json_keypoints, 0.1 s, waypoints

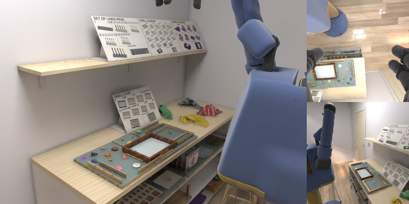R 258 422 840, -12 3 -99, 24 97 0, 125, tips 0 -75 176, 15 72 178, -15 72 178. Base. Camera -80 1105 772, 50 -81 -30, -85 -53 3
{"arm": {"points": [272.0, 418.7, 958.8, 240.1, 352.2, 839.7, 275.1, 492.5, 839.8], "thumb": [0.0, -75.3, 176.4], "index": [15.2, 71.8, 177.9], "middle": [-15.2, 71.8, 177.9]}, "base": [0.0, 0.0, 0.000]}

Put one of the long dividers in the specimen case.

{"arm": {"points": [289.2, 414.4, 957.2, 249.9, 355.5, 838.9, 292.2, 484.4, 838.5], "thumb": [0.0, -71.5, 176.7], "index": [15.2, 64.2, 178.2], "middle": [-15.2, 64.2, 178.2]}, "base": [-0.1, 0.1, 0.000]}
